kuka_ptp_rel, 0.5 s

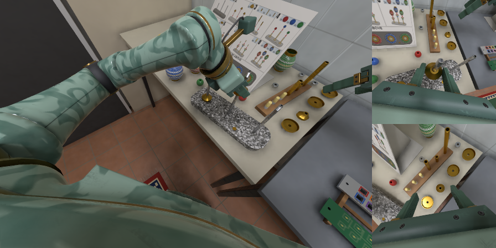R joints 113 67 -88 108 108 -87 -127, 583 -325 168, 46 12 -88, 26 -96 1, 80. L joints 81 23 -61 120 84 -92 -123, 500 -43 163, 39 -61 -69, -83 -55 1, 41. Torso joints 208. Base. Head 19 60. Camera 189 21 423, 48 16 -86, 32 -95 0

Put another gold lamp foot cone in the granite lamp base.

R: PTP_REL {A1 0.05, A2 0.00, A3 0.01, A4 0.05, A5 0.03, A6 -0.06, A7 0.07}
L: PTP_REL {A1 -14.39, A2 1.64, A3 -2.69, A4 -1.15, A5 -16.86, A6 10.47, A7 -9.30}
L: GRIP(31.1)
